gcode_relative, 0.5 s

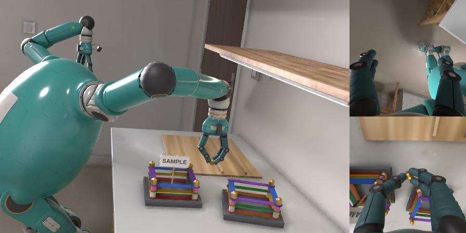R 380 -466 94, 2 -1 -100, 91 -41 2, 5, tips 0 -11 145, 12 10 146, -12 12 146. L 264 390 236, 0 -1 -100, 0 -100 1, 126, tips 0 75 145, 12 -74 147, -12 -74 147. Base. Camera -450 -1351 537, 58 78 -25, 82 -57 11

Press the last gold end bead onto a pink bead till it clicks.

T1 G91 G1 X-10.1 Y-98.7 Z10.1 A-0.4 B-1.0 C0.0 S0.0
